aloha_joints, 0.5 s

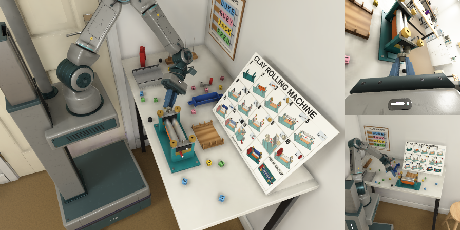R joints -21 43 -46 117 -30 63 76, 354 -252 74, -62 -62 -47, -66 10 74, 15. Torso joints 432. Camera 24 -933 796, 32 62 -72, 89 -46 0
[-0.375, 0.742, -0.799, 2.037, -0.523, 1.101, 1.328, 0.13, 0.432]

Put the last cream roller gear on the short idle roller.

[-0.354, 0.745, -0.807, 2.034, -0.534, 1.084, 1.316, 0.00, 0.432]
